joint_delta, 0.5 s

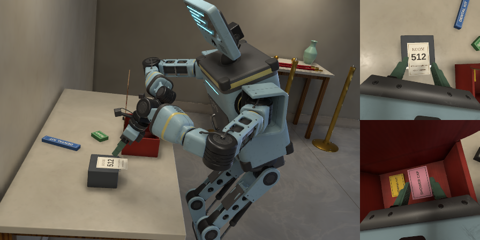R joints 102 37 -97 133 -138 96 106, 433 -137 863, 50 -9 -86, -16 -99 1, 49. L joints 106 49 -80 111 -113 72 40, 567 196 945, 44 -18 -88, -38 -93 1, 59. Torso joints 410. Base. Camera 732 1368 1627, -28 -87 -41, -96 25 15

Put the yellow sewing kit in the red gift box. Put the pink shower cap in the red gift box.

R465502466443441440484496 L501500501500501501500500 B500500500
